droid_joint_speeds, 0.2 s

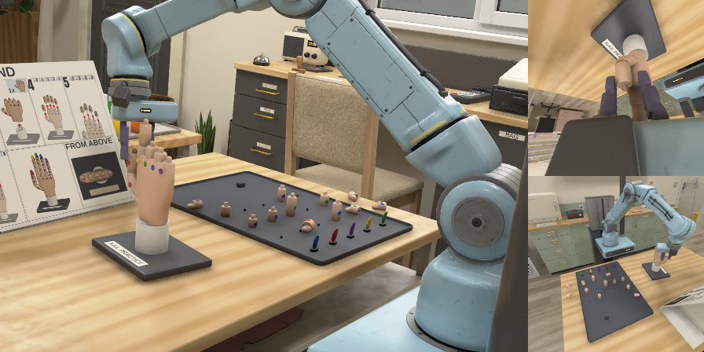R joints -9 44 4 73 -17 88 18, 624 144 162, -21 15 -97, -58 -82 0, 28. Torso joints 502. Base. Camera -269 901 466, 60 -75 -27, -76 -64 10

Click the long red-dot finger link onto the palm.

[-0.03, 0.04, 0.00, -0.07, -0.01, 0.04, 0.01, 0.51, 0.001, 0.000, 0.000, 0.00]
